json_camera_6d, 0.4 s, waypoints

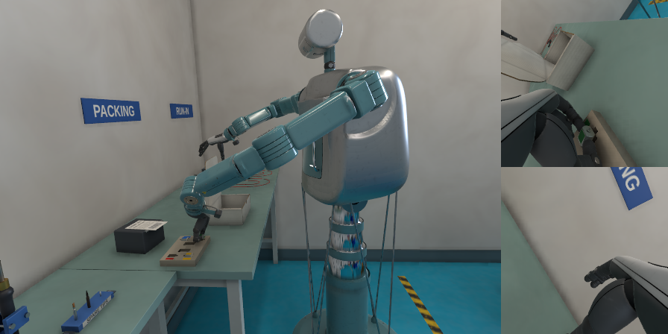R -193 -52 1517, -23 83 50, -97 -25 -1, 96, tips 15 -12 123, 21 106 124, 4 106 125. L -173 243 1013, -18 97 19, -13 16 -98, 7, tips 18 -30 107, 18 -60 107, 7 -44 66. Base. Camera 421, -6 -98 -17
{"right": {"position": [-0.193, -0.052, 1.517], "rotation": [-0.118, 0.490, -0.864, -0.967, -0.254, -0.012], "gripper": 0.096, "thumb": [0.015, -0.012, 0.123], "index": [0.021, 0.106, 0.124], "middle": [0.004, 0.106, 0.125]}, "left": {"position": [-0.173, 0.243, 1.013], "rotation": [0.975, 0.202, -0.097, -0.131, 0.164, -0.978], "gripper": 0.007, "thumb": [0.018, -0.030, 0.107], "index": [0.018, -0.060, 0.107], "middle": [0.007, -0.044, 0.066]}, "base": [0.000, 0.000, 0.000]}

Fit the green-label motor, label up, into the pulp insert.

{"right": {"position": [-0.193, -0.052, 1.517], "rotation": [-0.118, 0.489, -0.864, -0.967, -0.254, -0.012], "gripper": 0.096, "thumb": [0.015, -0.012, 0.123], "index": [0.021, 0.106, 0.124], "middle": [0.004, 0.106, 0.125]}, "left": {"position": [-0.177, 0.244, 1.013], "rotation": [0.971, 0.218, -0.094, -0.131, 0.162, -0.978], "gripper": 0.005, "thumb": [0.018, -0.032, 0.106], "index": [0.018, -0.058, 0.106], "middle": [0.007, -0.044, 0.066]}, "base": [0.000, 0.000, 0.000]}
